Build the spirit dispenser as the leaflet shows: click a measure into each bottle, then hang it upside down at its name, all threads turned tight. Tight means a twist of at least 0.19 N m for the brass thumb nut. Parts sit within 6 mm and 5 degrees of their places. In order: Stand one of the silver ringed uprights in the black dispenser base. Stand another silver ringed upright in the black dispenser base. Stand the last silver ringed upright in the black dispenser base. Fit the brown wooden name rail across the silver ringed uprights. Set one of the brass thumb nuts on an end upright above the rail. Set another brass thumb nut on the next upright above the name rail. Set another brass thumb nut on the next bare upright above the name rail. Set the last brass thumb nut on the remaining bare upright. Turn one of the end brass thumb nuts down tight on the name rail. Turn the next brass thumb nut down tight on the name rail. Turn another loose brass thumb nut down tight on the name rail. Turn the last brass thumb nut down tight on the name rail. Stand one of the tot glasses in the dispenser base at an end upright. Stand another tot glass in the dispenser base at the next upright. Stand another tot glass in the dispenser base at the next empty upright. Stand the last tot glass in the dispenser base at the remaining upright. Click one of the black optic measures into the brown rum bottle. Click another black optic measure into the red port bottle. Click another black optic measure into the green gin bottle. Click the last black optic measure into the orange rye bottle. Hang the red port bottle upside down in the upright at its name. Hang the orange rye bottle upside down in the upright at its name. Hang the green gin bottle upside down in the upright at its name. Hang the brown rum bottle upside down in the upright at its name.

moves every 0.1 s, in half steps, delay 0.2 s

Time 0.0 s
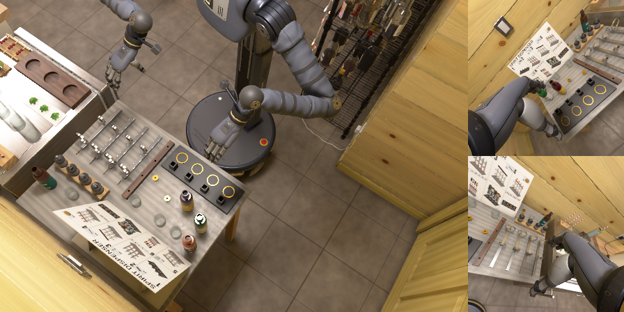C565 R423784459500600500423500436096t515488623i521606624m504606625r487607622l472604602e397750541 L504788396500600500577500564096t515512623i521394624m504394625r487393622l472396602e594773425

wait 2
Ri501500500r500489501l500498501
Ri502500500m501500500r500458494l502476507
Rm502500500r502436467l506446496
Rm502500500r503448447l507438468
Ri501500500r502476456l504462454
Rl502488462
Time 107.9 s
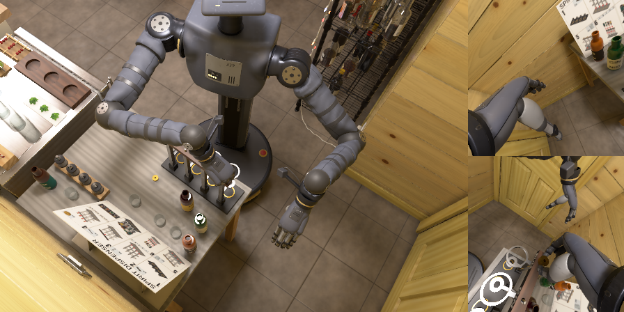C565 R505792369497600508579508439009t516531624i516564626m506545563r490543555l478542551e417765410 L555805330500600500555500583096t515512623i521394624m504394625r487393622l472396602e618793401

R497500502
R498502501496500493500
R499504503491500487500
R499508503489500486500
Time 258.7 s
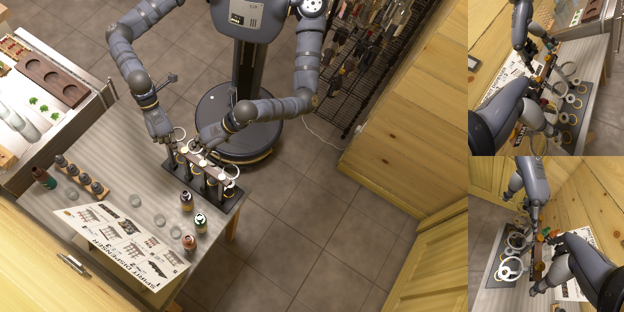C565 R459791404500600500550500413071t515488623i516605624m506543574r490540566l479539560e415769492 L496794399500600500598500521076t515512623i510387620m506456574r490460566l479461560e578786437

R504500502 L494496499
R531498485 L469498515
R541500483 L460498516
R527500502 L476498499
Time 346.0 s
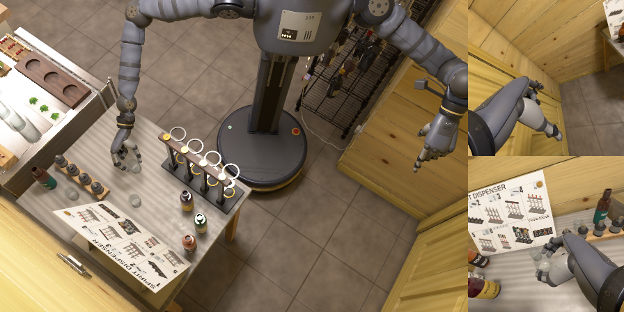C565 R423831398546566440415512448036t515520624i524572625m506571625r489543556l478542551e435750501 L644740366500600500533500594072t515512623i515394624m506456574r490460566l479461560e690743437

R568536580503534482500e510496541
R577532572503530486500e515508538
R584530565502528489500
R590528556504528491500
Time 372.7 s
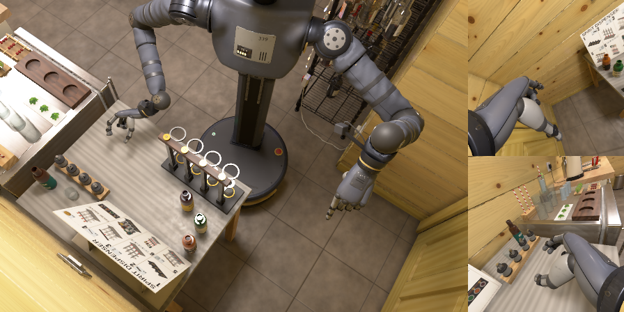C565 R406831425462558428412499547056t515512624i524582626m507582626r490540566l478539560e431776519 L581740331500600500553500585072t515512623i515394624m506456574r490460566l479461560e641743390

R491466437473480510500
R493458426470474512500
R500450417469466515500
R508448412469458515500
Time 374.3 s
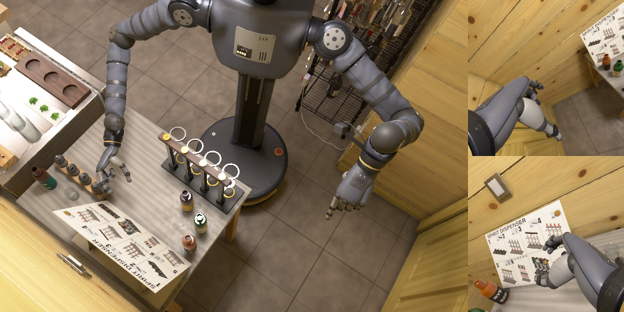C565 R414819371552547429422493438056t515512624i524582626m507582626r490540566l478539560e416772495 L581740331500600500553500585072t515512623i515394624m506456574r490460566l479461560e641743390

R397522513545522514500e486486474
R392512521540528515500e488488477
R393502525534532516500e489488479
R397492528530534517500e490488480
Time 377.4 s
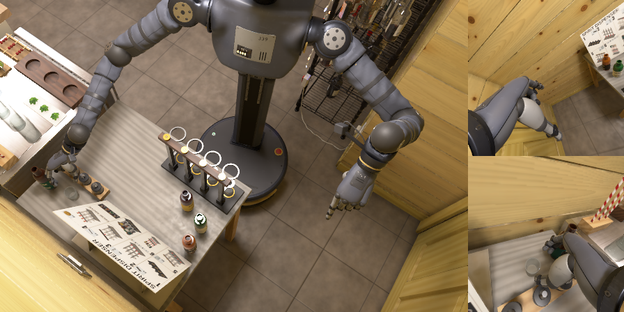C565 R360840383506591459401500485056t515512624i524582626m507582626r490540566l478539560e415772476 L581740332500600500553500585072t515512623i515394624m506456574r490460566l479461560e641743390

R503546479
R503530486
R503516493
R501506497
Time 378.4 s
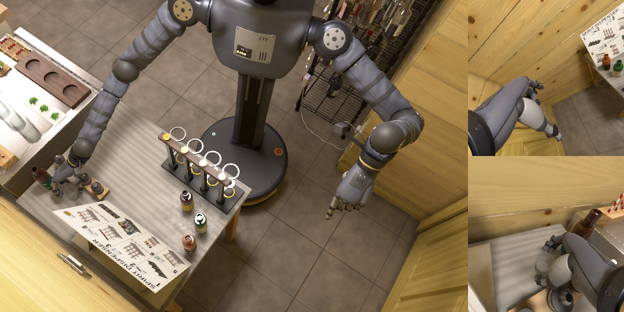C565 R361853377506591459401500485056t515512624i524582626m507582626r490540566l478539560e422777463 L581740331500600500553500585072t515512623i515394624m506456574r490460566l479461560e641743390

R499500503
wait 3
Rt500505500i500495500m500495500
hold
Rt500505500i500495500m500495500
Rt500504500i500495500m500494500
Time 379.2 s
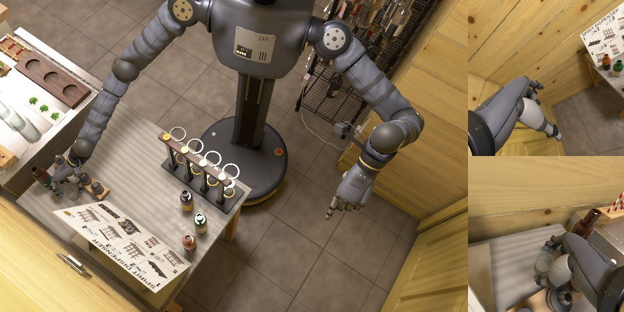C565 R361853377506591459401500485054t515512624i524581626m507581626r490540566l478539560e422777464 L581740331500600500553500585072t515512623i515394624m506456574r490460566l479461560e641743390

Rt500504500i500495500m500494500
Rt500504500i500494500m500494500
Rt500504500i500494500m500494500
R500500500i499498499m500498499
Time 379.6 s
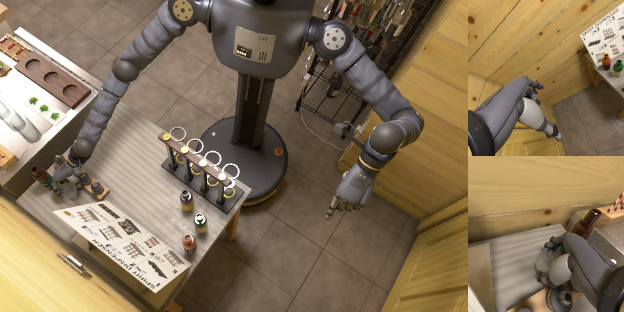C565 R361853377506591459401500485041t515518624i524574626m507574626r490540566l478539560e422777464 L581740331500600500553500585072t515512623i515394624m506456574r490460566l479461560e641743390

Rt501512498i499496499m499495498r500501498l500500498
Rt502520496i499493498m499493497r500500497l501500497
Rt502521495i499491498m499491497
Rt501521495i499489498m500489497r500500497l501501497
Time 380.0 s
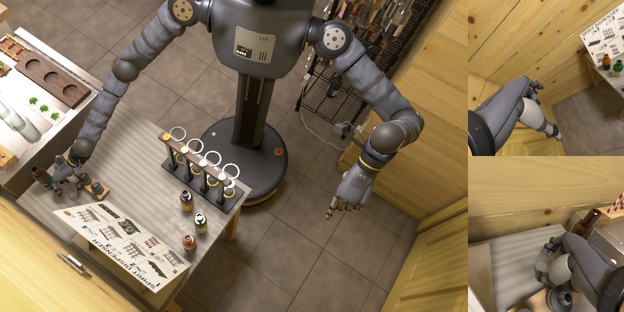C565 R361853377506591459401500485038t515518625i524572625m507572625r490540566l478539560e422777463 L581740331500600500553500585072t515512623i515394624m506456574r490460566l479461560e641743390

Rr500500497
Rr500500497l500500498
Rr500500497l500500498
hold
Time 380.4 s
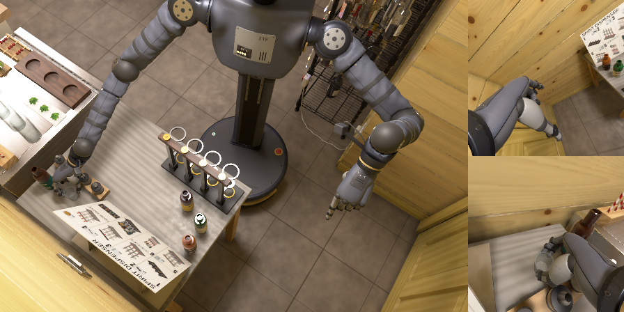C565 R361853377506591459401500485036t515520624i524572625m506571625r490540562l479540556e422777463 L581740331500600500553500585072t515512623i515394624m506456574r490460566l479461560e641743390

Rr500501497l500501498
hold
Rl500501498
R500496500r499501498l500501498
R500486500
R503466501e482488521
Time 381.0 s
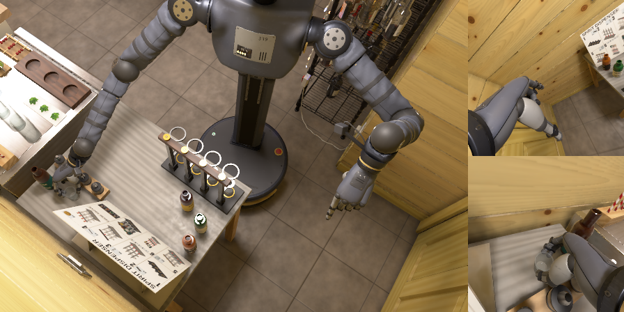C565 R361853377506591459401500485036t515520624i524572625m506571625r490541558l478541553e422777463 L581740331500600500553500585072t515512623i515394624m506456574r490460566l479461560e641743390

R506444501r500502499e474480533
R514424503e471480544
R527412504501500497500e473478550
R544412510e474476552
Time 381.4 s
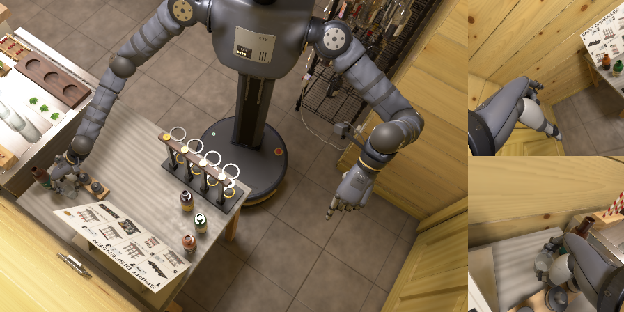C565 R362846377506591459401500485036t515520624i524572625m506571626r490542556l478542551e418775468 L581740331500600500553500585072t515512623i515394624m506456574r490460566l479461560e641743390

R561424518501502497500e481478555
R575442528500502496500e486482556
R585458536500500496500e491484556
R589476543500500496500e497488554
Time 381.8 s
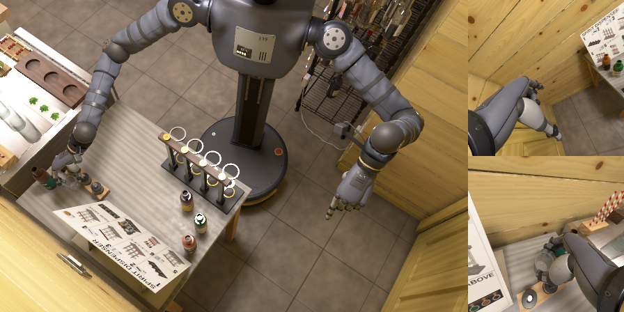C565 R371828380506591460401501486036t515520624i524572625m506571626r490543556l478542551e413770480 L581740331500600500553500585072t515512623i515394624m506456574r490460566l479461560e641743390

R591492549e501492554
R591502554501500497500e504496552
R590510556e508498547
R588516556e514502544
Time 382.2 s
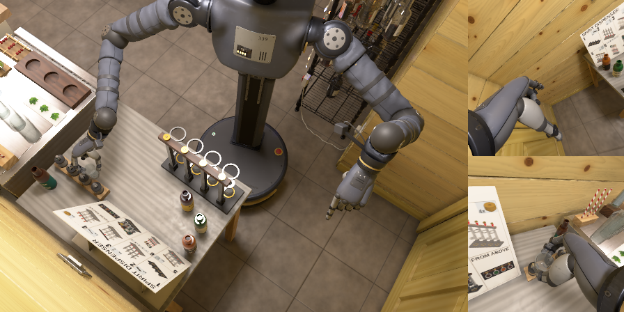C565 R390821389508591459401503487036t515520624i524572625m506571626r490543556l478542551e412767492 L581740331500600500553500585072t515512623i515394624m506456574r490460566l479461560e641743390

R586520557e518506543
R585524559e521508541
R585528559e526514538
R584530558500502500500e533520536
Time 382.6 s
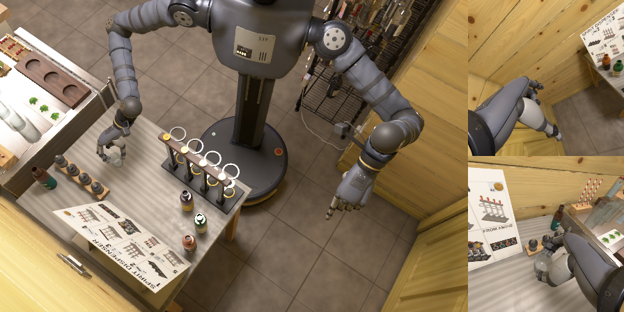C565 R410824401509591459401504487036t515520624i524572625m506571626r490543556l478542551e415768503 L581740331500600500553500585072t515512623i515394624m506456574r490460566l479461560e641743390

R583530556t500520495e537522536
R583532556501500502500e540522536
R583534556e543524534
R584536553e549526533
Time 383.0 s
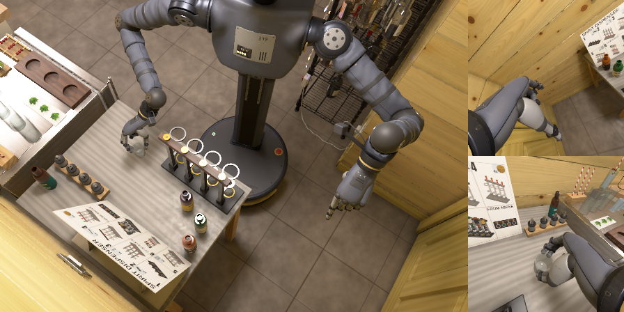C565 R429831414508591459401503488036t515520624i524572625m506571626r490543556l478542551e422772511 L581740331500600500553500585072t515512623i515394624m506456574r490460566l479461560e641743390

R583536552499500503500e554526532
R583536544e558528527
R583538533499498503500e561532518
R573532510496498500500e555534505
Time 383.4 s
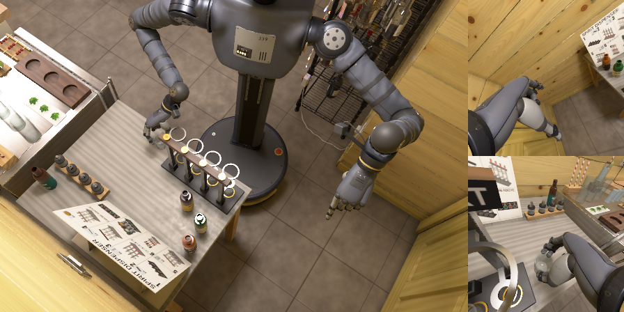C565 R447838426506591459401502488036t514520624i524571625m506571626r490543556l478542551e433777519 L581740331500600500553500585072t515512623i515394624m506456574r490460566l479461560e641743390

R553524483490500499500e544532491
R531514459485500498500
R514508448482500497500
R506504454483500496500
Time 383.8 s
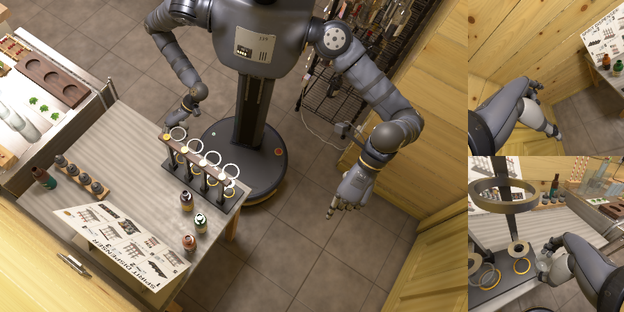C565 R463845429506589456401500488036t514520624i524571625m506571626r490543556l478542551e445784520 L581740332500600500553500585072t515512623i515394624m506456574r490460566l479461560e641743390

R503502467489500498500
R502500480493500500500
Rt502521495
hold
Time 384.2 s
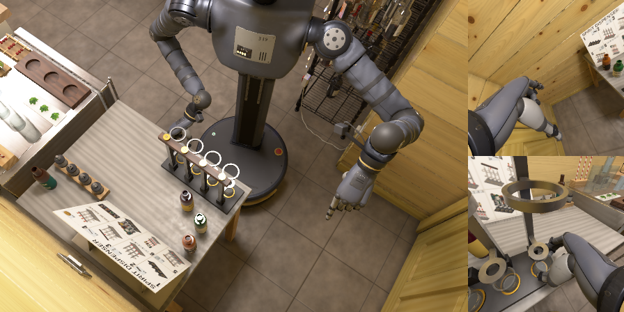C565 R465846419507584446401500488036t514520624i524571625m506571626r490543556l478542551e449789516 L581740331500600500553500585072t515512623i515394624m506456574r490460566l479461560e641743390

hold
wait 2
R498506501503500501500
R498512501
R500510500503500501500
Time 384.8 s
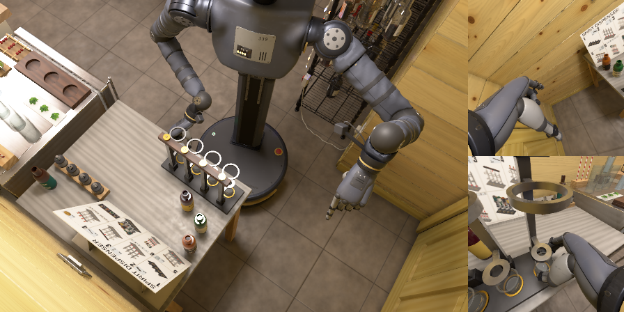C565 R465847418507583445401500487036t514520624i524571625m506571626r490543556l478542551e449789516 L581740331500600500553500585072t515512623i515394624m506456574r490460566l479461560e641743390

R500506500
R499502503503500501500t503521495
R499500506506500501500
R500500500513500501500
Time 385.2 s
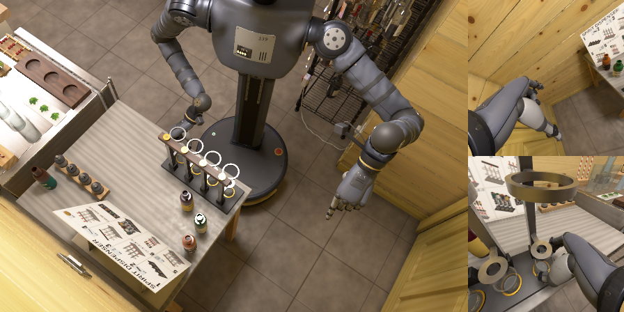C565 R465849418507584446401500487036t514520624i524571625m506571626r490543556l478542551e450790515 L581740331500600500553500585072t515512623i515394624m506456574r490460566l479461560e641743390

R502500492518500503500e503514472
R501502487521500503500
R501502487518500503500
hold
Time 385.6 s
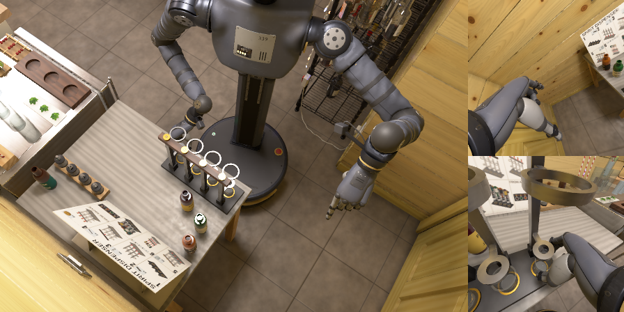C565 R465849417505589456401500487036t515520624i524571625m506571626r490543556l478542551e450791513 L581740332500600500553500585072t515512623i515394624m506456574r490460566l479461560e641743390

R500500500
hold
hold
hold
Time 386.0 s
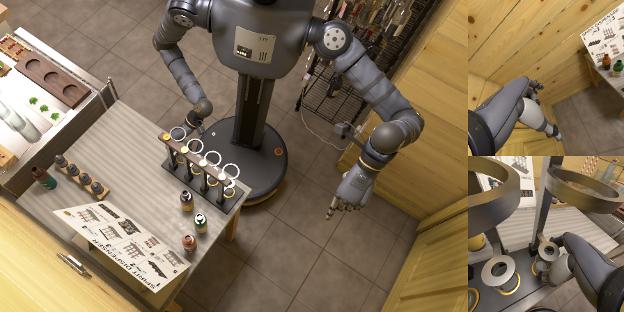C565 R465849416505592461401500488036t515520624i524571625m506571626r490543556l478542551e451793509 L581740331500600500553500585072t515512623i515394624m506456574r490460566l479461560e641743390

hold
hold
Rt501516497i498492498m500492498
Rt500505499i499497499m500497499
Rt500499500i500501500m500501500
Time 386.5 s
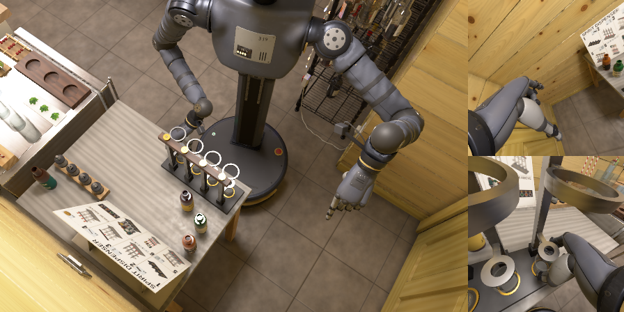C565 R465849416504592461401500488036t515520624i524571625m506571626r490543556l478542551e451793509 L581740331500600500553500585072t515512623i515394624m506456574r490460566l479461560e641743390

Rt500498500i501502500m500502500
Rt500497500i500503500m500504500
Rt500496500i500504500m500504500
Rt500493500i500508500m500509500r500498504l500498504
Rt500495500i500507500m500507500l500499503
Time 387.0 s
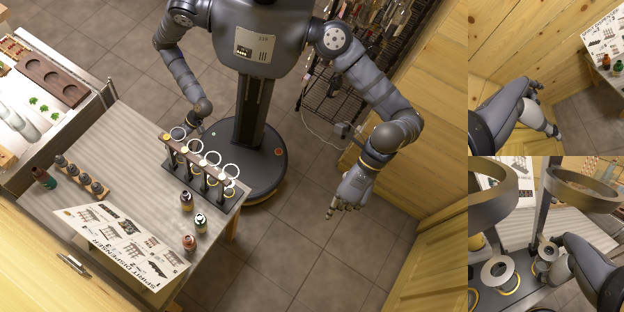C565 R465849416504592461401500488042t515517624i524574625m506574626r490543556l478542551e451793509 L581740331500600500553500585072t515512623i515394624m506456574r490460566l479461560e641743390

Rt500498500r500498507l501498506
hold
Rr500500504l500500503
Rr500500502l500500502
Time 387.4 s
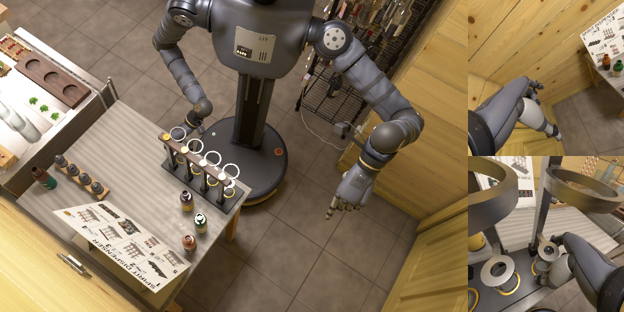C565 R465849416504592461401500488055t515511624i524581625m506582626r490541560l478540555e451793509 L581740331500600500553500585072t515512623i515394624m506456574r490460566l479461560e641743390

Rr500500502l500500502
Rr500500502
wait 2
R499494510t500503500i500499500m500498499
R498484523t501509500i499496500m500495499r500500499l501500499
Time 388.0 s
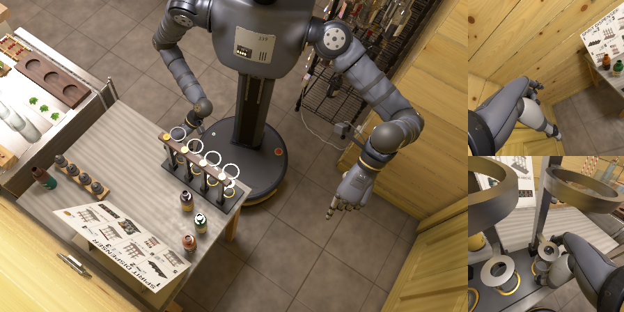C565 R465849416504592461401500488055t515512624i524582625m506582626r490541565l478539559e451793509 L581740331500600500553500585072t515512623i515394624m506456574r490460566l479461560e641743390

R494472539t500503500i500498500m500498500r500499500l501500500
R490464551t500510499i499494500m500495500r500500499l500500499
R474464552502502499500t500497500i500499500m500500501r500500501l500500501
R451468543t500497500e449454532
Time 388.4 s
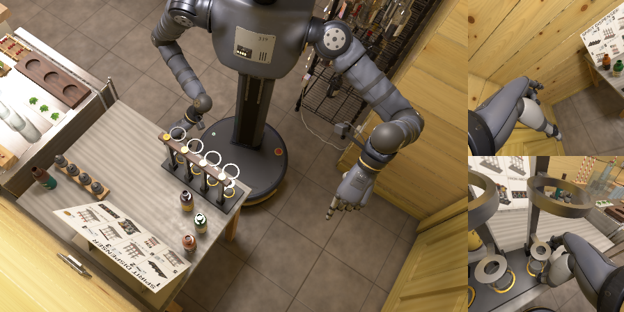C565 R464846421504592461401500488046t515518624i524579625m506579625r490540565l479539559e449790513 L581740331500600500553500585072t515512623i515394624m506456574r490460566l479461560e641743390

R424478522502502499500i500502500m500502500e433450517
R402490503503504498500e429450505
R393494492e432448494
R392494486503502498500e434448490
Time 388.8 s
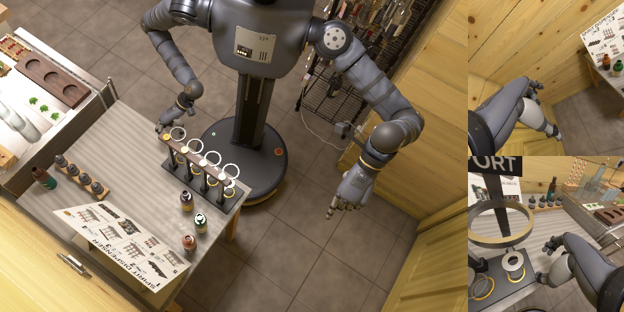C565 R454839430505592462401500489047t515516624i523578625m506578626r490540566l479539560e439780521 L581740332500600500553500585072t515512623i515394624m506456574r490460566l479461560e641743390

R392494483504502500500e439450487
R391490482504502500500e443450482
R391488482504502500500e449450480
R393488481507504500500e454454477
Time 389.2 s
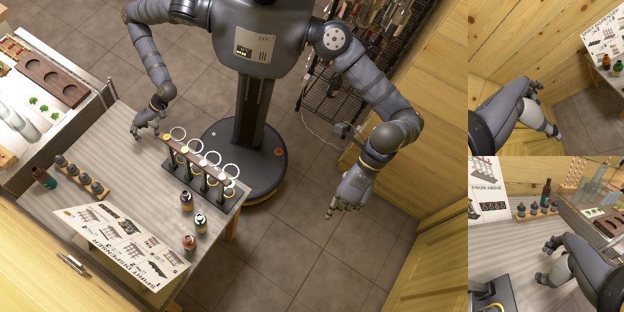C565 R430838428505593464400502491049t515515624i523579625m506579625r490540566l479539560e424769519 L581740331500600500553500585072t515512623i515394624m506456574r490460566l479461560e641743390

R393486481508504502500e459458474
R392484479510502501500
R393484478510504501500
R393482478513504501500
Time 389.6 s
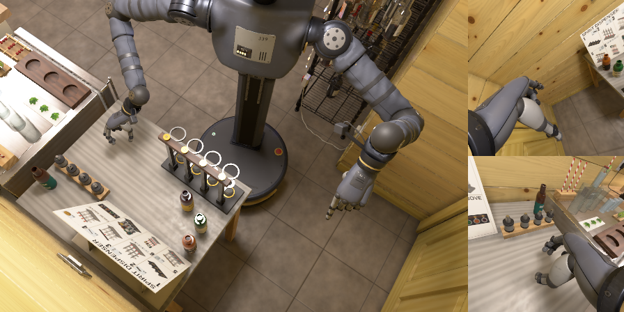C565 R406835423505595469400503493049t515515624i523579625m506579625r490540566l479539560e414759513 L581740331500600500553500585072t515512623i515394624m506456574r490460566l479461560e641743390

R395484477515504502500
R393484473515504502500
R395488472515504502500
R396490471517504504500
